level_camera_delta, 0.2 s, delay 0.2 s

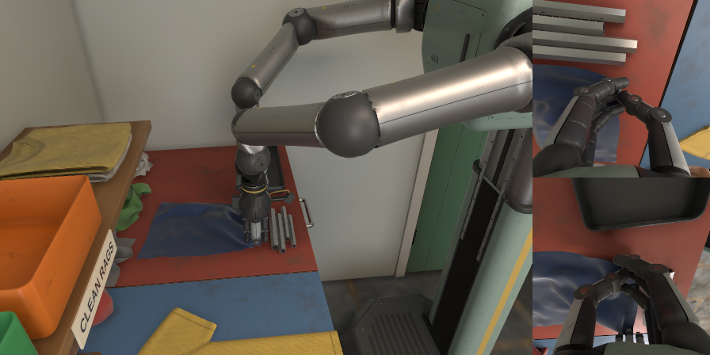R -56 668 937, 0 100 -1, 100 0 4, 0, tips 0 2 140, 23 -1 143, 0 11 148, -23 -2 143. L -42 666 752, -1 100 0, 6 0 -100, 0, tips 0 4 143, 23 1 143, 0 -12 147, -23 0 143. Base. Camera 1511, -1 54 84, 100 3 0

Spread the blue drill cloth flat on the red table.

R500501501500500500500t500506497i500501500m500487494r500500500 L501500495t500490494i500500500m500512496r500500500
